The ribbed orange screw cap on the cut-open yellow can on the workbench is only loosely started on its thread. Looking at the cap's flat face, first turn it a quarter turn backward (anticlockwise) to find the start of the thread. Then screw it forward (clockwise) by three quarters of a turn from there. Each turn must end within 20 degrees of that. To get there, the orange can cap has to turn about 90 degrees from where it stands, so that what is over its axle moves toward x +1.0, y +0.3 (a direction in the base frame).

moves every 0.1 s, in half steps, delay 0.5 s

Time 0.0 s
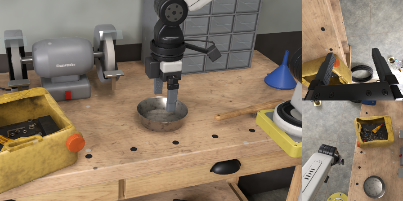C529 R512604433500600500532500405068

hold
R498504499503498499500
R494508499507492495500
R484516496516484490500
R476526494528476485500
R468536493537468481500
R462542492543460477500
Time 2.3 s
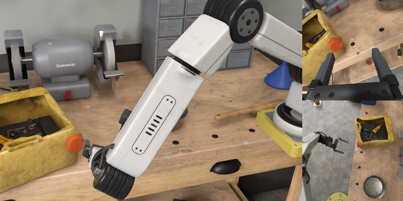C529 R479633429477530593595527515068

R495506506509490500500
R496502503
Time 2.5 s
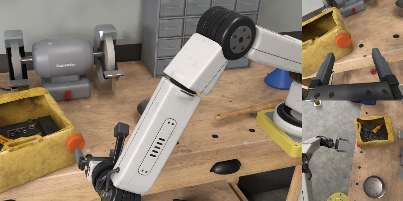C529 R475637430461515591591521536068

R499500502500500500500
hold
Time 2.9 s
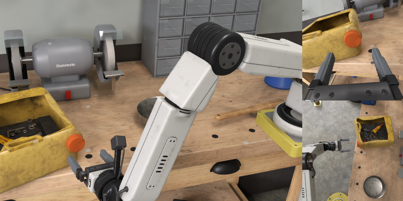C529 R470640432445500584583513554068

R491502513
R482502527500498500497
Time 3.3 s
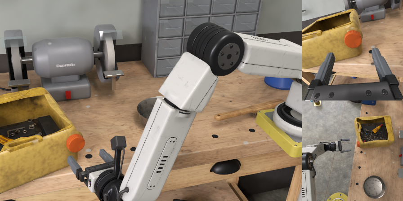C529 R470641432445500583583513555068

R473502540
R476500533500500500496
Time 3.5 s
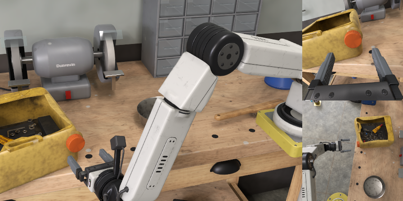C529 R470641433445500583583513555068

R483500525
R489500517
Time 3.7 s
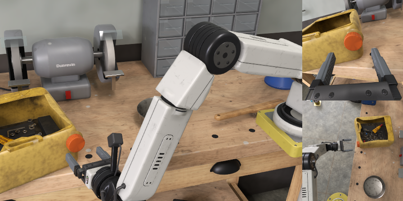C529 R467641436444500583582513555065

hold
R499500502
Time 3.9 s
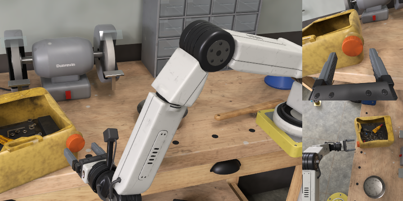C529 R465641441444500583582513556058

R500500500500500500460
R500500500500500500460
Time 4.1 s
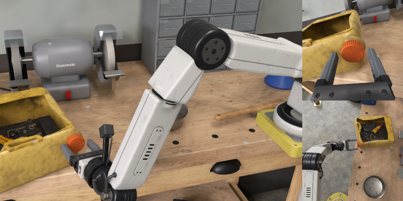C529 R462641444444500583582513556054

R500500500500500500460
hold
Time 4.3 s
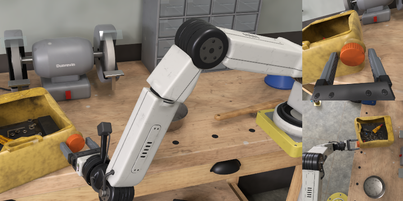C529 R461641445444500583582513556054

hold
hold
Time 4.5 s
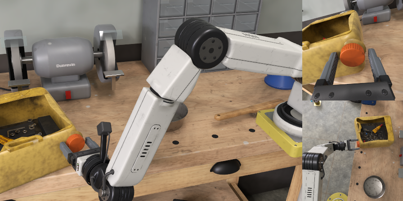C529 R461641445444500583582513556044

R500500500512500481500
R500500500527500460500
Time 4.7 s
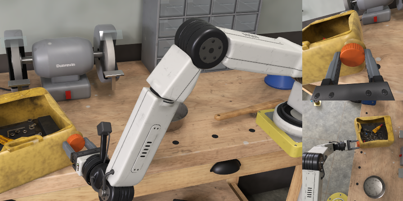C529 R461641445444500583582513556041

R500500500542500440500
R500500500551500427500
R500500500554500420500
R498500499557500419500
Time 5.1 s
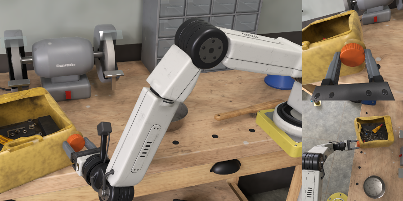C529 R461641445444500583582511556041

R498500499558500417500
R498500499558500417500
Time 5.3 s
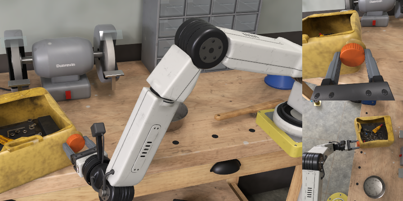C529 R461641445444500583582490556041

R500500500553500422500
R500500500542500440500
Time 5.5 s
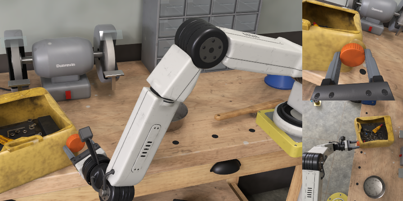C529 R461641445444500583575458551041

R500500500526500462500
R500500500514500482500
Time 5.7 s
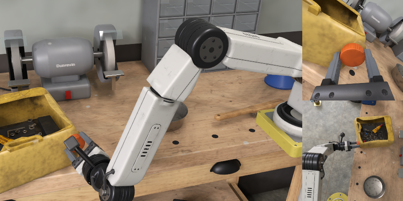C529 R461641445444500583558429540041

R500500500505500494500
hold
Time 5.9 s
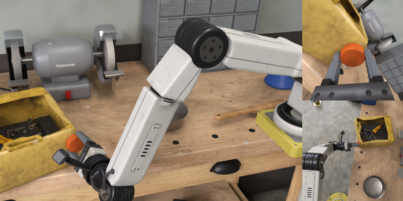C529 R461641445444500583534409524041

hold
R500500500488500519500
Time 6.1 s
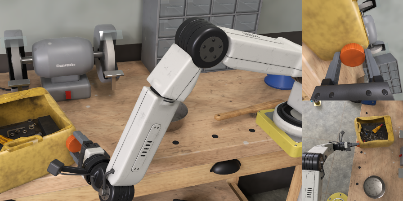C529 R461641445444500583516402511041

R500500500473500540500
R500500500460500560500
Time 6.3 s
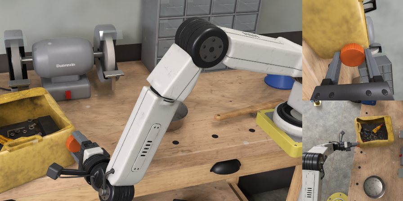C529 R461641445444500583511401508041

R500500500450500576500
R500500500445500582500
R500500500444500584500
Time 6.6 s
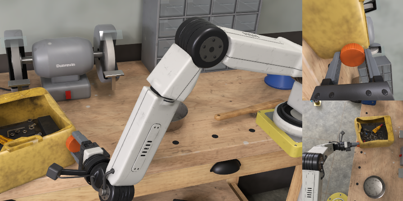C529 R461641445444500583510401508041

R500500500442500583500
R500500500442500583500
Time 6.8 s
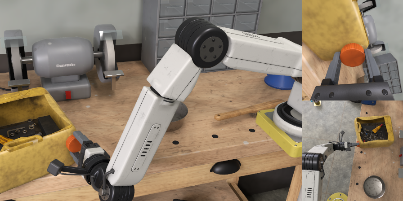C529 R461641445444500583523404516041

R500500500442500583500
R500500500442500583500
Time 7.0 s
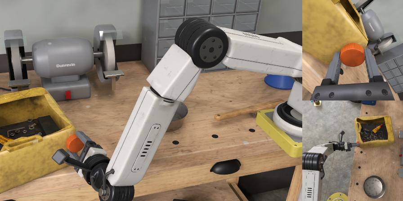C529 R461641445444500583547417532041

R500500500441500584500
R500500500441500584500
